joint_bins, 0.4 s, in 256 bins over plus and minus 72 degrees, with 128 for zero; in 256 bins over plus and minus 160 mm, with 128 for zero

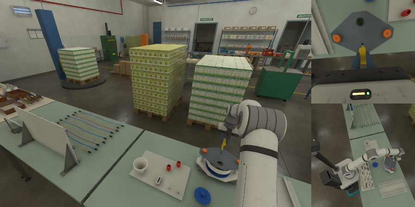R joints 15 44 75 0 61 2, 686 -167 235, 0 0 -100, 30 96 0, 17. Torso joints 599. Base. Camera 14 164 838, 87 14 -48, 16 -99 0

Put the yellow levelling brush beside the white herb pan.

128 130 128 128 126 128 1 128 128 128 128
